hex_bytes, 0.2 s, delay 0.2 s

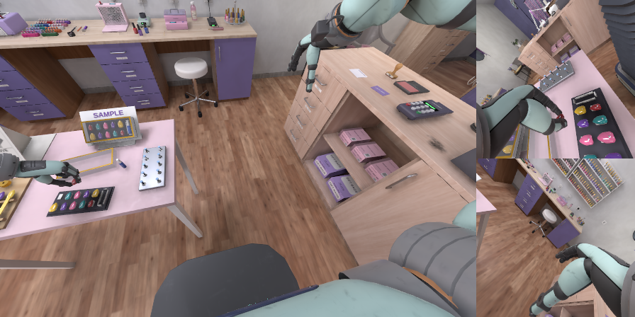R 163 205 396, 0 100 0, -23 0 97, 81, tips 13 -10 103, 18 89 104, 3 90 105. L -480 451 214, 0 100 0, -81 0 -58, 2, tips 12 -29 104, 13 -49 105, 6 -37 58. Base. Camera 528, 3 82 57, 100 -4 0

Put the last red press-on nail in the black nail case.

8008008008008008000008008008008008008008008008007FF9428AD8048069D8FFF800800800800800800800800800800800800
